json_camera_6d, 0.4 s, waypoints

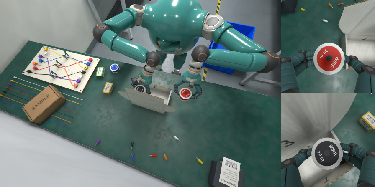R -9 -13 779, -29 64 71, -64 -68 35, 50, tips 0 -36 136, 12 32 131, -12 31 130. L 243 10 705, -7 78 63, -93 -28 25, 51, tips 0 36 135, 12 -32 132, -12 -30 131. Base. Camera 824, -12 -39 -91
{"right": {"position": [-0.009, -0.013, 0.779], "rotation": [-0.710, 0.357, -0.607, -0.643, -0.680, 0.352], "gripper": 0.050, "thumb": [0.000, -0.036, 0.136], "index": [0.012, 0.032, 0.131], "middle": [-0.012, 0.031, 0.130]}, "left": {"position": [0.243, 0.010, 0.705], "rotation": [-0.364, 0.565, -0.741, -0.929, -0.276, 0.246], "gripper": 0.051, "thumb": [0.000, 0.036, 0.135], "index": [0.012, -0.032, 0.132], "middle": [-0.012, -0.030, 0.131]}, "base": [0.000, 0.000, 0.000]}

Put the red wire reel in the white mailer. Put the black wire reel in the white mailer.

{"right": {"position": [0.009, 0.040, 0.855], "rotation": [-0.710, 0.359, -0.607, -0.646, -0.674, 0.357], "gripper": 0.035, "thumb": [0.000, -0.028, 0.135], "index": [0.012, 0.028, 0.130], "middle": [-0.012, 0.025, 0.129]}, "left": {"position": [0.243, 0.010, 0.705], "rotation": [-0.359, 0.570, -0.739, -0.931, -0.276, 0.239], "gripper": 0.035, "thumb": [0.000, 0.027, 0.133], "index": [0.012, -0.027, 0.131], "middle": [-0.012, -0.024, 0.129]}, "base": [0.000, 0.000, 0.000]}
